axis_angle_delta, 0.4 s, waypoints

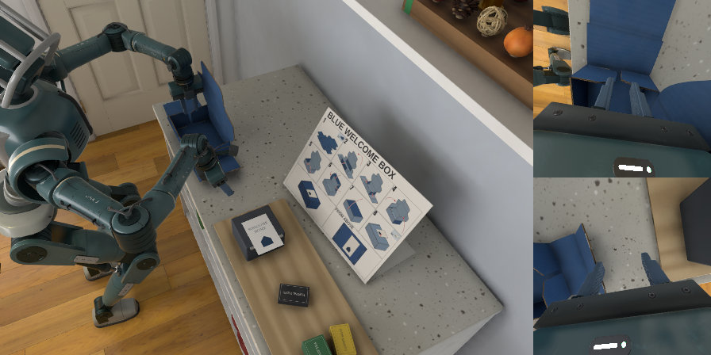R 487 -279 75, 34 -1 -94, -2 -100 1, 65. L 494 97 77, 3 0 -100, 100 1 3, 29. Base. Camera 267 -1087 1093, 26 59 -77, 91 -41 0

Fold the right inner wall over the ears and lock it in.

right position: 0.0 5.5 4.6; rotation: 0.95 0.21 0.25 0.8; gripper: 6.6
left position: -0.3 0.0 -1.5; rotation: 0.06 0.99 -0.08 1.6; gripper: 3.0
base: 0.0 0.0 0.0
